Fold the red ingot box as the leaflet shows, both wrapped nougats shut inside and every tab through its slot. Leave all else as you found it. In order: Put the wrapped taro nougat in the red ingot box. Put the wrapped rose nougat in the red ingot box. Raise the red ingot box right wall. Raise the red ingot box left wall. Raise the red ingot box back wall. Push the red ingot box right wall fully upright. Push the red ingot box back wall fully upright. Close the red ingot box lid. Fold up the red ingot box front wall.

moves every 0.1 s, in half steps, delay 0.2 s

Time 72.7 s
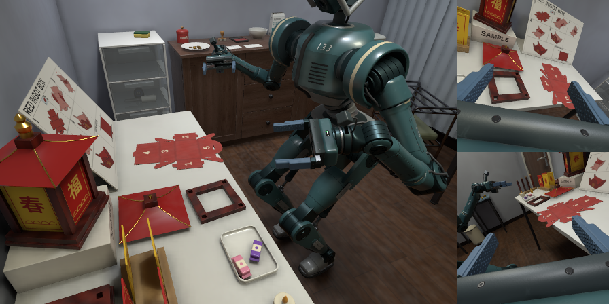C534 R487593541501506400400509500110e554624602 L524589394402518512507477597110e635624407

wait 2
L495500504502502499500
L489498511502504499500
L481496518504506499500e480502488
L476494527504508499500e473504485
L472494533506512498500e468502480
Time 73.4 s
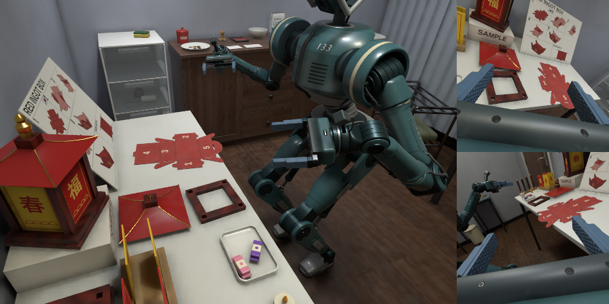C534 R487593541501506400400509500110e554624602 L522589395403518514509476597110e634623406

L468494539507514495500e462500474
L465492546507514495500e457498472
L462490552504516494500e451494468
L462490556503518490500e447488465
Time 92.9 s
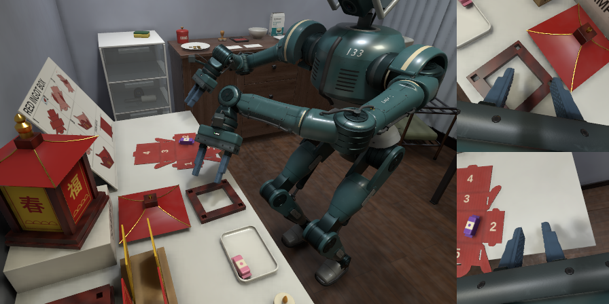C534 R458613502441577474460500592026e515598582 L485618391475577441408500539054e565576388

L529494426500464500500e508478488
L530496428500464500500e502492495
L530494428500464500500e503498497
L530494430500464500500e501494497
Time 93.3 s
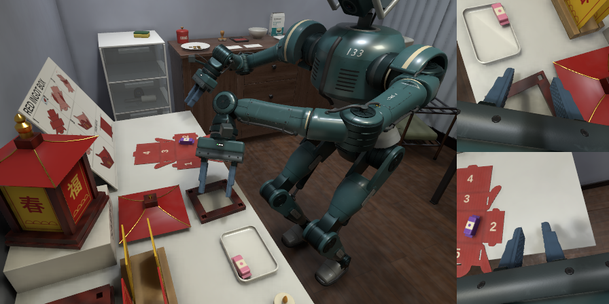C534 R458613502441577474460500592026e515598582 L491617375492577436401500512054e566572385

L530496430500462500500
L528494431500462500500
L529494433500464500500
L528496435498466501500
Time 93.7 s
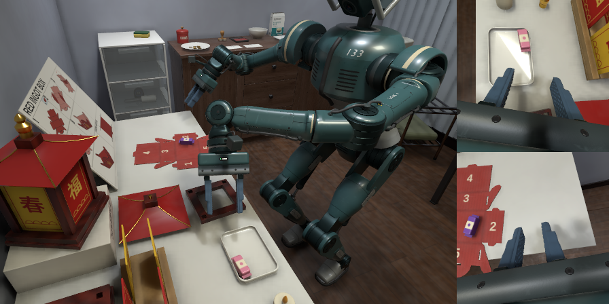C534 R458613502441577474460500592026e515599582 L496616361508577436401500487054e566571385

L526496440498470501500
L518496454500476500500
L512496470500484500500
L506498487
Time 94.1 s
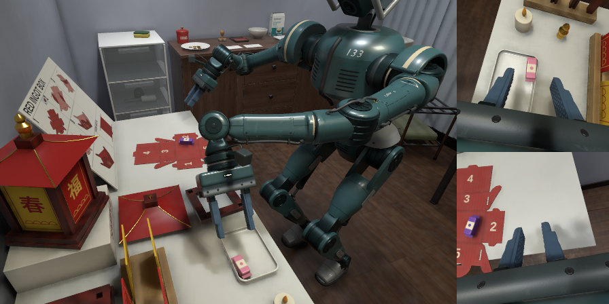C534 R458613502441576474460500592026e515599582 L503615346526577441408500460054e562570390

hold
hold
L503524492500500500472
L509546484
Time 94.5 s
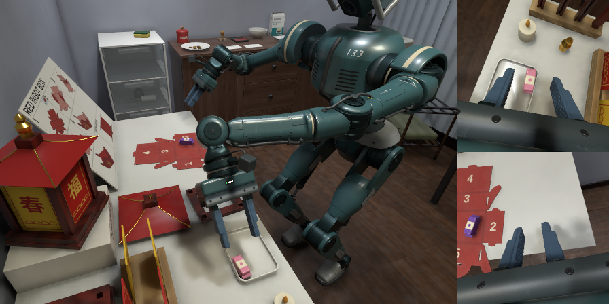C534 R458613502441577474460500592026e515599582 L504614343529577442410500456054e561569391

L509554484
L506548487
L502540495
L501534497
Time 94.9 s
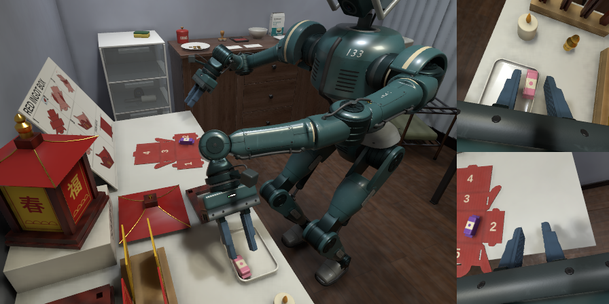C534 R458613502441577474460500592026e515599582 L505623340529577443410500456027e561574392

L498520501
hold
hold
L500500500500500500491
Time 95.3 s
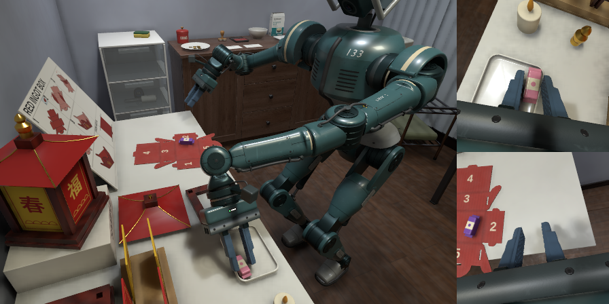C534 R458613502441577474460500592026e515599582 L505629340529577442410500456026e561576393

hold
hold
L500500500500500500496
L500496500
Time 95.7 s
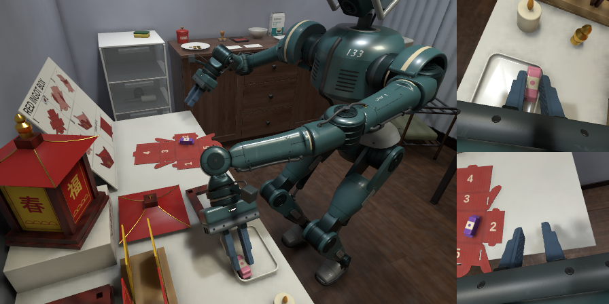C534 R458613502441577474460500592026e515599582 L505629340529577442410500456020e561576393

L500478500
L499460503
L493458516500508500500
L485466534500520500500
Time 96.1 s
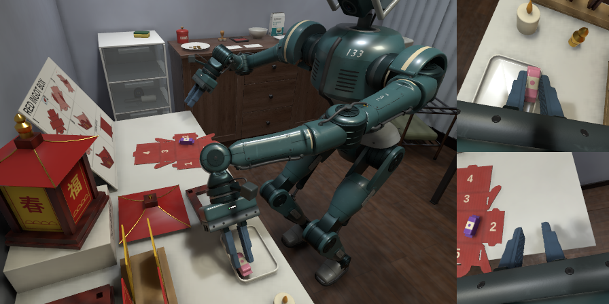C534 R458613502441577474460500592026e515599582 L505625340529577442410500456019e561574392

L479480551500528500500
L475492562500534500500
L473498567500536500500
L473500567500536500500
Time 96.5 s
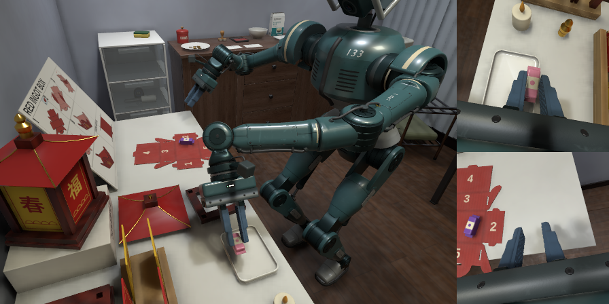C534 R458613502441577474460500592026e515599582 L501620350516576438403500474019e567573384

L473500567500536500500
L471500567501536497500
L471500567501536497500
L470498570500538500500
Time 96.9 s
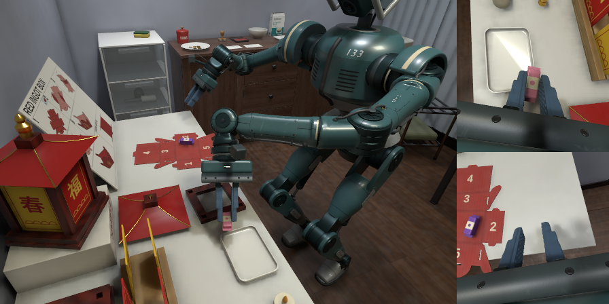C534 R458613502441577474460500592026e515599582 L496620365499576436400500501019e569573383

L472498569500538500500
L472498569500536500500
L472500569500536500500
L472500569500536500500
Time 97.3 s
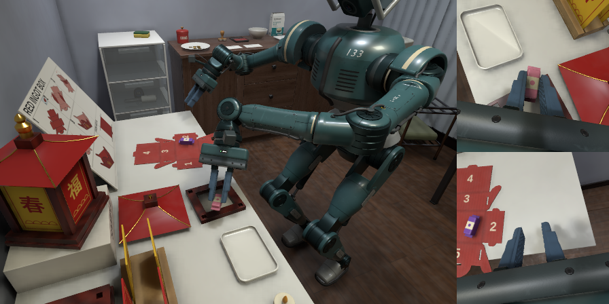C534 R458613502441577474460500592026e515599582 L490619380482577438404500529019e568573383

L472498569500536500500
L472498571500538500500
L472498571500538500500
L472500571500536500500
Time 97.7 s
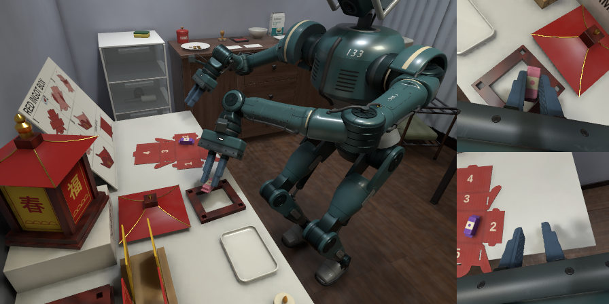C534 R458613502441577474460500592026e515599582 L484619393467576444414500551019e567573385

L472500571500536500500
L475498572500538500500
L475498572500538500500
L475498572500536500500
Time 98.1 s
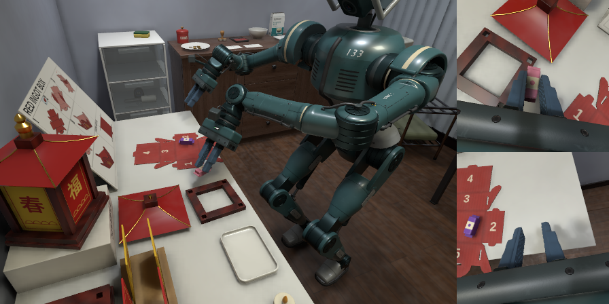C534 R458613502441577474460500592026e515599582 L479619409453576456431500573019e564573388

L475500572500536500500
L475500572500536500500
L475500572500538500500
L476498574500538500500
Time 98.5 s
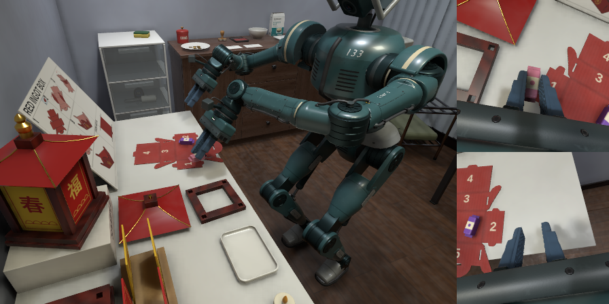C534 R458613502441577474460500592026e515599582 L473619427442576472457500590019e561573392

L476498574500536500500
L477498573500536500500
L478498569500534500500
L482500563500532500500
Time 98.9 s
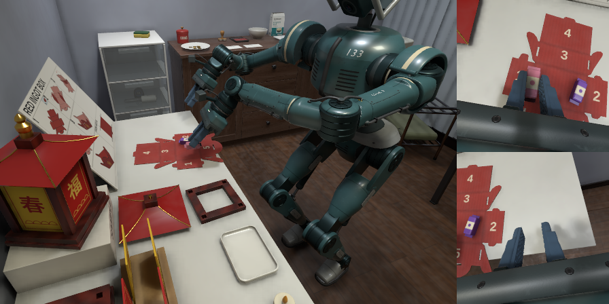C534 R458613502441577474460500592026e515599582 L468618441437576487480500598019e558573396

L485500549500524500500
L491498532500516500500
L496498517502508499500
hold
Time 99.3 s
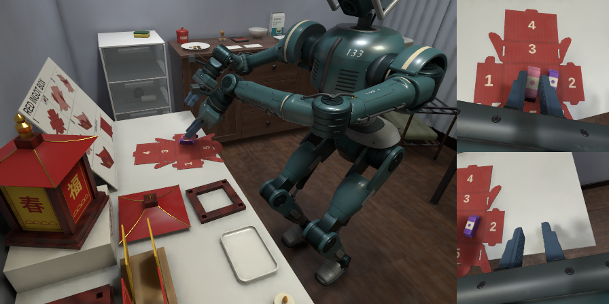C534 R458613502441577474460500592026e515599582 L465618454436576501502500600019e555574402

hold
L496520500
L489538500
L489542500
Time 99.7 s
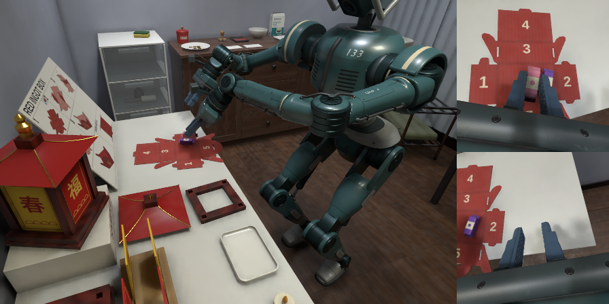C534 R458613502441576474460500592026e515599582 L464619455436577502503500600019e555574403

L492536501498502501500
L497532499
L500524500500500500510
L500514500500500500508
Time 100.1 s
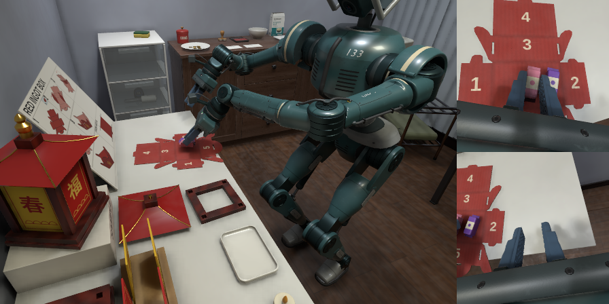C534 R458613502441577474460500592026e515599582 L463627455436577502504500600019e555578405

L500504500500500500500
hold
R500502496 L500496500
R500512478 L500478500
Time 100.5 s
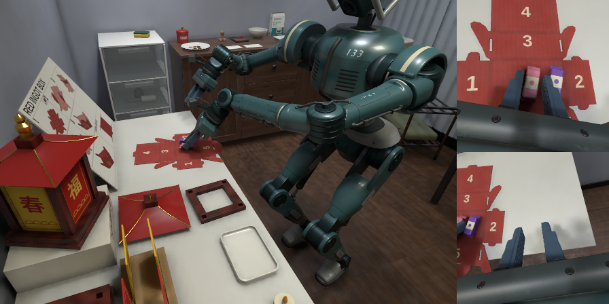C534 R458613502441577474460500592026e515599582 L463629455436577502504500600027e555580405

R500524457 L502460495500498500519
R502534435 L511466468504490500500
R502544418 L521484440507482502500
R502546413 L528506420509478501500e532500444
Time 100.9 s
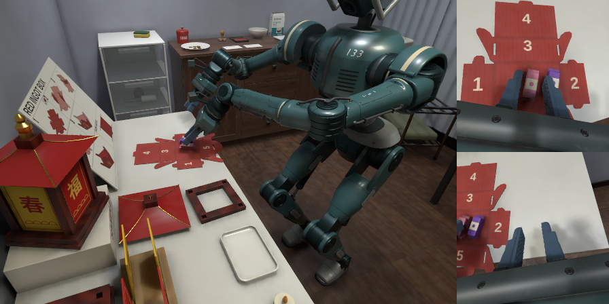C534 R458618494441577474460500592026e512605574 L464623452435576501501499600040e556577402

R503542421 L531518417509476501500
R502532439 L527518431506480500500
R501522459 L518514452504486500500
R501510480 L508508477502492499500
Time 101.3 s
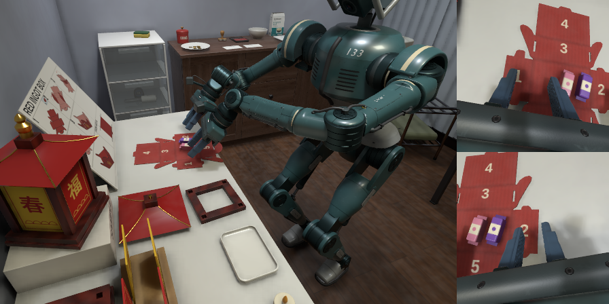C534 R458626478441577475460499592026e510611561 L469625437435576496486494599046e561577393

hold
R500500500 L500500500500500500500
hold
R498502501 L500502500
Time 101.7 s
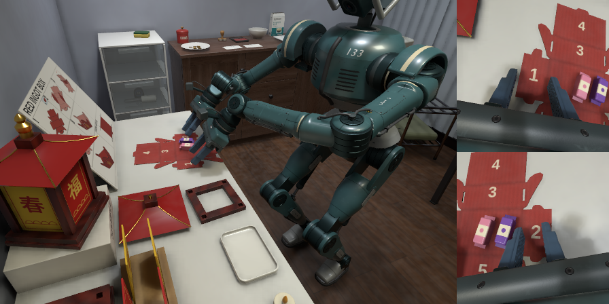C534 R458628474441576475460499592026e510613556 L470627433436576494481492598046e564579389

R492508501499498498500 L500514500
R486514501 L500526500
R487518501 L500526500
R496518500 L499520503
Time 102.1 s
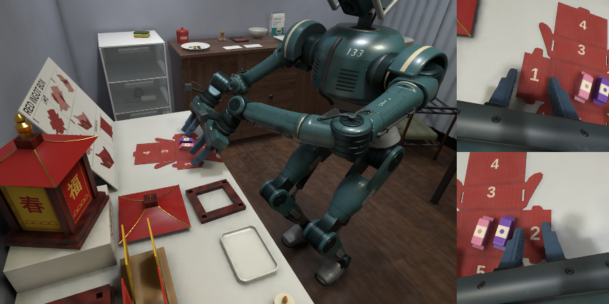C534 R456629475442577474459500591026e510613557 L470629432436576494481492598046e564580389

R500512500 L498512505
L497506510
L496504512
L496504517
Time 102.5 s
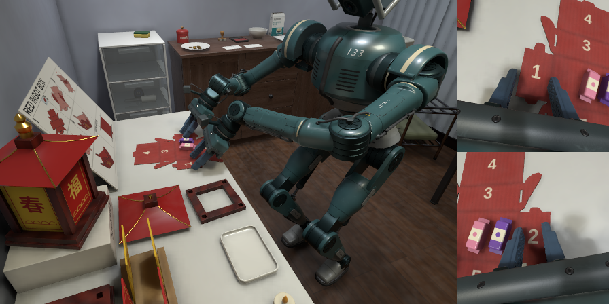C534 R456630475441576473459500591027e510614557 L470632433435576493481493598047e564582390

L496502512
L497498510
L497494510
L497490510
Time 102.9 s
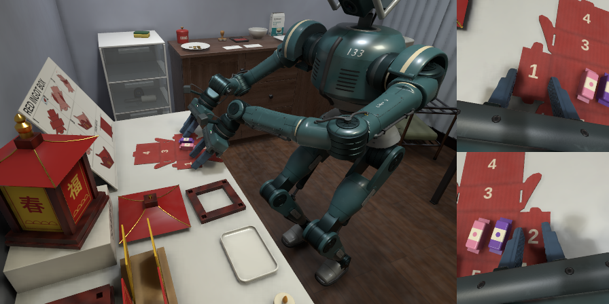C534 R456631475441576474459500591027e510614557 L470632434436576492480493598047e563582391

R502512499499500498500 L498486512
L496484512
L497480514
R502512499 L497478519
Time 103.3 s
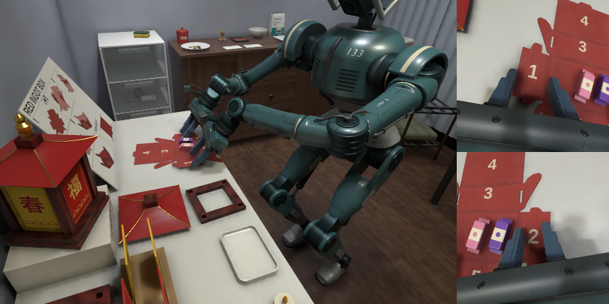C534 R456630475440576474459500591027e511614557 L470629434436576492480493598047e563581391

L496476523
L496480523
L500490504
L503504486
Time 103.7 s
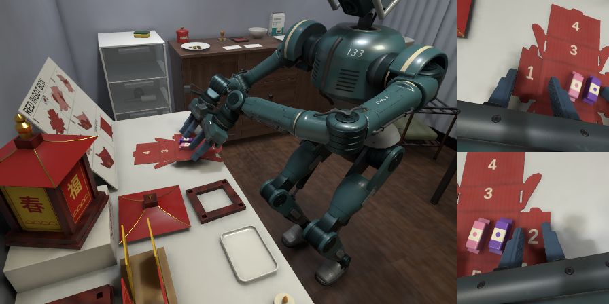C534 R456630475440576474459500591027e511614557 L470625436436576492480494598047e562579392

L504518477
L502528482
L501530491
L499524498
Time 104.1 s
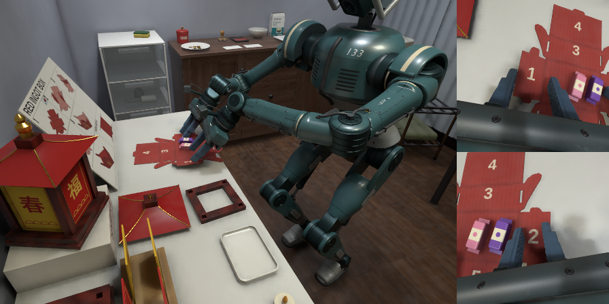C534 R456630475440576473459500591027e511614557 L470626434436576494481492598046e563579390

L498514507
L497504514
L496492512
L496482510
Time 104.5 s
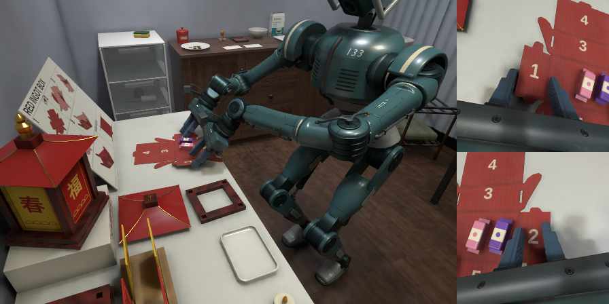C534 R456630475440576473459500591027e511614557 L470630434436576493481492598047e564582391

L496478517
L495478521e490484508
L493478526e487480511
L492484529502502499465e485488517
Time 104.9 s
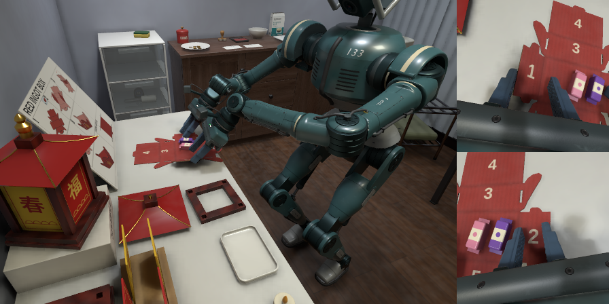C534 R456630475440576474459500591027e511614557 L470626437436576493481493598047e562579392

L497498519499500498500
L499508503496500500500
L499522498493500498500
L500532500493500498500
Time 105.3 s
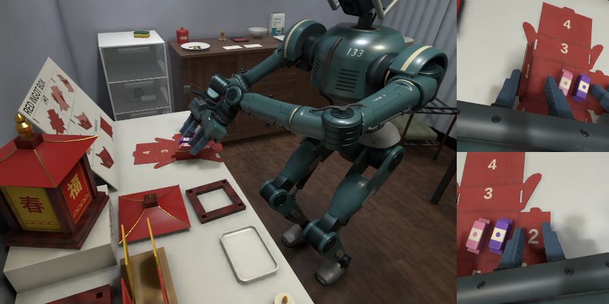C534 R456630475440576474459500591027e511614557 L469625440436576492481494598028e560578395

L498532501493500498500
L498526501495500498500
L500518500
L500510500498500501488
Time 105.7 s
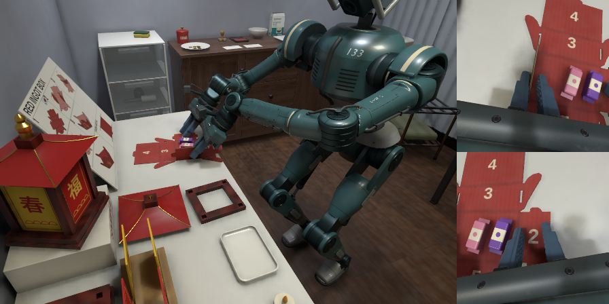C534 R456630475440576474459500591027e511614557 L469631440437577488481499598012e559580397

L497506499
L499506498
L499508498
hold
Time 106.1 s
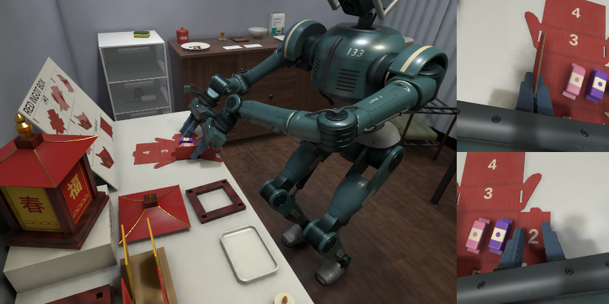C534 R456630475440576473459500591027e511614557 L469632440436576488481500598002e559581397

hold
R496496517502510495473
R490482534502520493500
R485486543500524496500
R488506541502524495500e498492512
R493516526501516497500e496490512
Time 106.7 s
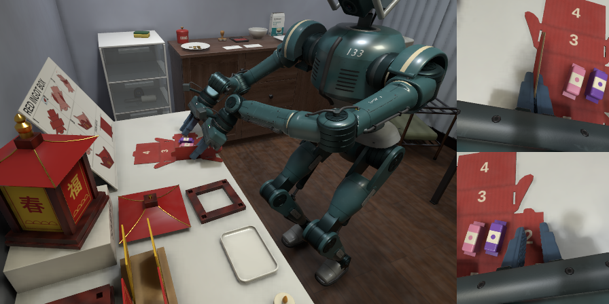C534 R454628480440577480468500595012e510613558 L469632440436576488481500598001e559581397

R496516506499506498500e497492508
R500512494e497496499
R502506488
R502504484
